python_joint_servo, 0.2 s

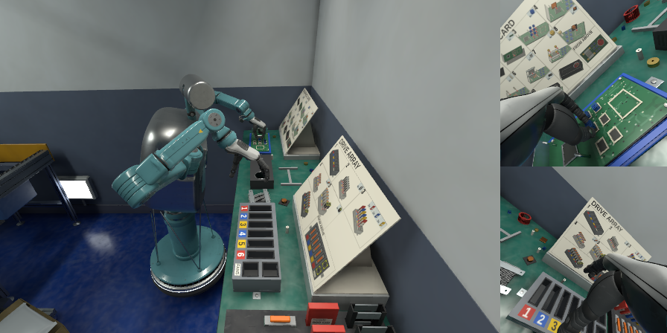R joints 84 119 -22 134 106 -88 47, 339 -419 241, 0 0 -100, 94 -35 0, 96, tips 15 -12 123, 21 106 124, 4 106 125. L joints 139 75 -123 127 68 -56 48, 521 296 43, 0 0 -100, -98 20 0, 2, tips 16 -34 125, 16 -59 126, 7 -44 68. Torso joints 136. Base. Camera 237 -1116 701, 13 85 -52, 99 -17 -3
right.servo_j([1.474, 2.073, -0.380, 2.342, 1.846, -1.539, 0.813])
right.gripper.move(0.096)
right.move_thumb(0.015, -0.012, 0.123)
right.move_index(0.021, 0.106, 0.124)
right.move_middle(0.004, 0.106, 0.125)
left.servo_j([2.420, 1.306, -2.147, 2.223, 1.183, -0.973, 0.844])
left.gripper.move(0.002)
left.move_thumb(0.016, -0.034, 0.125)
left.move_index(0.016, -0.059, 0.126)
left.move_middle(0.007, -0.044, 0.068)
torso.move(0.136)
base.move(0.000, 0.000, 0.000)

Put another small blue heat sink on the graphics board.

left.servo_j([2.398, 1.296, -2.152, 2.223, 1.140, -0.975, 0.904])
left.gripper.move(0.000)
left.move_thumb(0.017, -0.040, 0.123)
left.move_index(0.017, -0.053, 0.124)
left.move_middle(0.007, -0.043, 0.069)
